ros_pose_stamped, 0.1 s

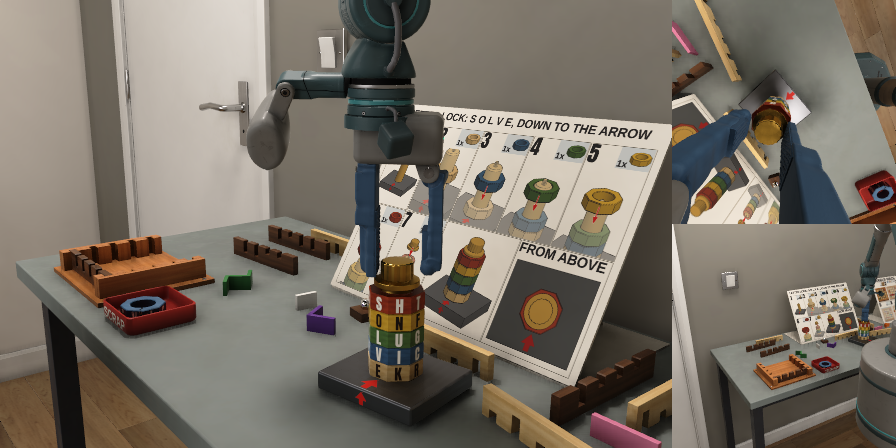R 586 -30 138, -1 0 -100, -94 35 0, 42. Base. Camera 421 -676 340, 18 95 -24, 98 -19 0
pose: {position: {x: 0.5861, y: -0.0302, z: 0.1380}, orientation: {x: 0.570, y: -0.822, z: -0.001, w: 0.003}}
gripper: {position: 0.0419}
base: {forward: 0.0000, left: 0.0000, turn_left: 0.000}

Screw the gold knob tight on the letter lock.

pose: {position: {x: 0.5843, y: -0.0395, z: 0.1388}, orientation: {x: 0.749, y: -0.663, z: -0.002, w: 0.004}}
base: {forward: 0.0001, left: 0.0002, turn_left: 0.000}
